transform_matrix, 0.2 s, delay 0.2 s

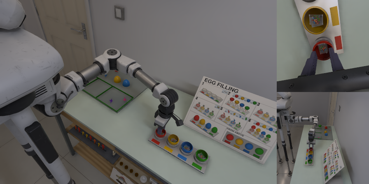R 557 -374 64, 0 0 -100, -100 -1 0, 31. Base. Camera 43 -550 761, 64 41 -65, 58 -82 5
matrix: 0.014 -1.000 -0.002 0.557 -1.000 -0.014 0.002 -0.374 -0.002 0.002 -1.000 0.064; gripper: 0.031
base: 0.000 0.000 0.000

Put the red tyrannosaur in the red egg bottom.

matrix: 0.014 -1.000 -0.002 0.567 -1.000 -0.014 0.004 -0.356 -0.004 0.002 -1.000 0.087; gripper: 0.037
